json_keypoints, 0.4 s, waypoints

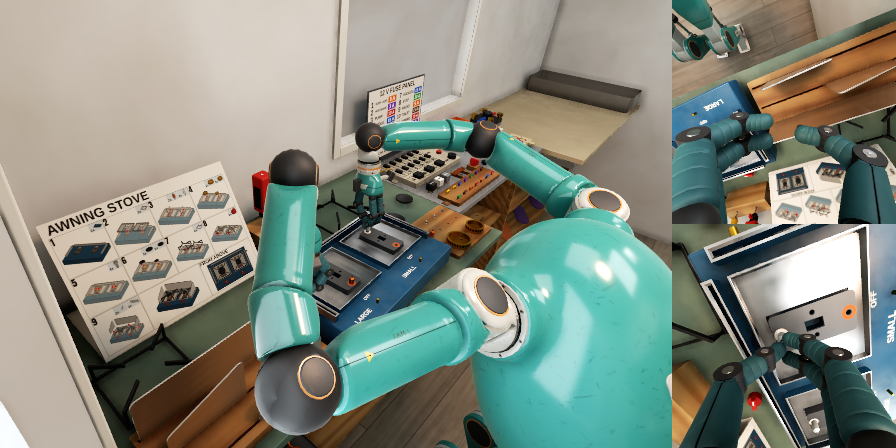R 541 2 113, -9 0 -100, -99 6 9, 0, tips 0 -6 144, 12 6 147, -12 5 145. L 331 391 224, 0 0 -100, 25 97 0, 20, tips 0 19 129, 12 -18 131, -12 -18 131. Base. Camera -137 725 752, 62 -56 -55, -64 -76 5
{"right": {"points": [551.8, 1.5, 232.4, 551.4, 1.0, 112.0, 531.5, 2.2, 113.8], "thumb": [0.0, -6.1, 144.5], "index": [11.5, 6.2, 146.5], "middle": [-11.5, 4.8, 145.0]}, "left": {"points": [330.5, 391.6, 344.3, 335.8, 410.9, 224.3, 325.6, 371.8, 224.4], "thumb": [0.0, 19.2, 129.3], "index": [11.5, -18.4, 130.7], "middle": [-11.5, -18.2, 130.8]}, "base": [0.0, 0.0, 0.000]}

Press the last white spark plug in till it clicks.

{"right": {"points": [552.2, 1.1, 231.4, 551.7, 0.6, 110.9, 531.8, 1.9, 112.7], "thumb": [0.0, 7.8, 136.8], "index": [11.5, -6.6, 140.1], "middle": [-11.5, -3.8, 141.0]}, "left": {"points": [330.5, 391.6, 344.3, 335.7, 410.9, 224.3, 325.5, 371.7, 224.4], "thumb": [0.0, 19.0, 129.4], "index": [11.5, -18.5, 130.6], "middle": [-11.5, -18.7, 131.2]}}
